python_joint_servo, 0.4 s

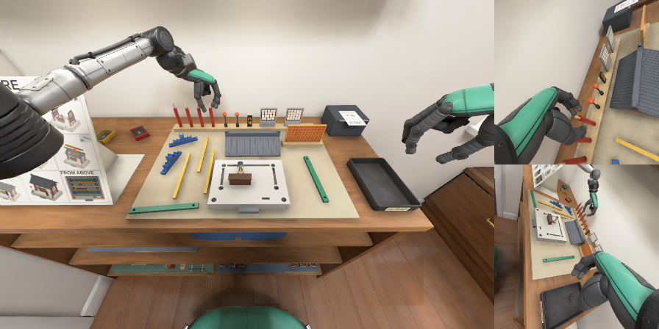R joints 148 98 -109 120 113 -80 -24, 419 -330 188, 2 1 -100, 64 77 2, 31, tips 15 24 124, 24 69 125, 6 70 125, -10 40 66, -21 39 60. L joints 107 23 -87 45 104 -61 -26, 741 133 107, 1 0 -100, -72 69 0, 28, tips 15 -25 125, 24 -68 125, 6 -68 125, -10 -40 66, -22 -39 60. Torso joints 152. Base. Head 0 33. Camera 196 0 390, 68 0 -73, 0 -100 0
right.servo_j([2.583, 1.717, -1.894, 2.087, 1.974, -1.392, -0.425])
right.gripper.move(0.031)
right.move_thumb(0.015, 0.024, 0.124)
right.move_index(0.024, 0.069, 0.125)
right.move_middle(0.006, 0.070, 0.125)
right.move_ring(-0.010, 0.040, 0.066)
right.move_little(-0.021, 0.039, 0.060)
left.servo_j([1.871, 0.407, -1.518, 0.786, 1.811, -1.057, -0.446])
left.gripper.move(0.028)
left.move_thumb(0.015, -0.025, 0.125)
left.move_index(0.024, -0.068, 0.125)
left.move_middle(0.006, -0.068, 0.125)
left.move_ring(-0.010, -0.040, 0.066)
left.move_little(-0.022, -0.039, 0.060)
torso.move(0.152)
base.move(0.000, 0.000, 0.000)
head.move(0.000, 0.570)

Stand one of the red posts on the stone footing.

left.servo_j([1.864, 0.410, -1.518, 0.793, 1.808, -1.050, -0.446])
left.move_index(0.024, -0.069, 0.125)
left.move_ring(-0.009, -0.040, 0.066)
left.move_little(-0.021, -0.039, 0.060)
head.move(-0.001, 0.569)
